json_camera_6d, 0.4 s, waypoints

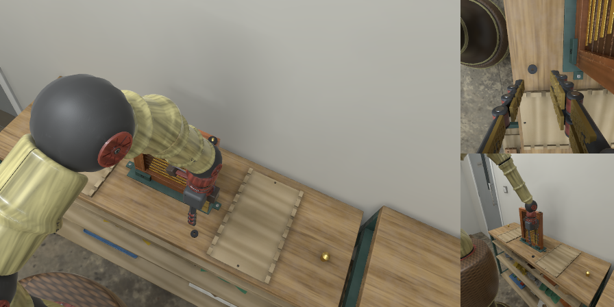R -92 166 1051, -12 55 83, 41 -73 55, 42. Base. Camera 1103, 12 -55 -83
{"arm": {"position": [-0.092, 0.166, 1.051], "rotation": [-0.902, -0.408, 0.138, 0.413, -0.730, 0.545], "gripper": 0.042}, "base": [0.000, 0.000, 0.000]}

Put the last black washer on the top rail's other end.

{"arm": {"position": [-0.108, 0.234, 1.133], "rotation": [-0.902, -0.409, 0.138, 0.415, -0.733, 0.539], "gripper": 0.042}, "base": [0.000, 0.000, 0.000]}
